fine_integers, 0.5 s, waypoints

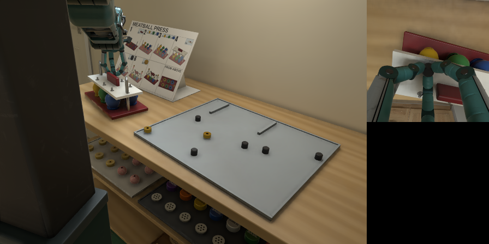R 639 319 104, 1 1 -100, -75 -66 -1, 13, tips 0 -14 151, 13 8 152, -12 7 152. Base. Camera -317 -308 468, 84 28 -47, 33 -94 3
63854,31936,10449,-28485,12918,-18,1251,0,-1449,15126,1312,757,15153,-1216,702,15170,0,0,0

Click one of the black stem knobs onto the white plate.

63801,31851,9067,-28503,12927,7,1768,0,985,13555,-1799,-949,12727,1885,-999,12756,-12,3,-1
